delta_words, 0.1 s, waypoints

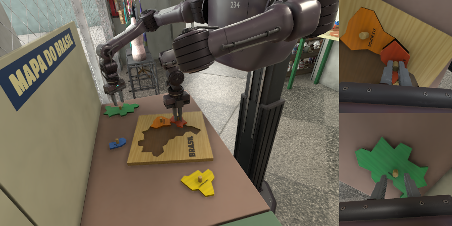R -332 504 939, 0 100 0, -63 0 -78, 36. L -4 505 743, 0 100 -1, 95 0 32, 11. Base. Camera 1382, -5 54 84, 100 9 0

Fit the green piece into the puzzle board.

R left 1 down 8 cw 1 L right 1 down 6 away 2 cw 1 tipright 1 close 11 B500500500
